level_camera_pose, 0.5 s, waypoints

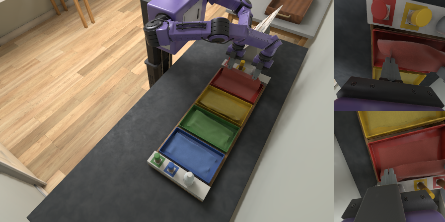R 496 866 819, -11 98 -16, -81 1 59, 2. L 369 866 912, -12 98 -16, 81 0 -59, 2. Base. Camera 1800, -2 83 56, 100 3 0
R624717455489598484419501559002 L592717478488598484581500441002 B500500500

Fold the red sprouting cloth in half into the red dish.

R624721454495600493419500559000 L592721477495600493581500441000
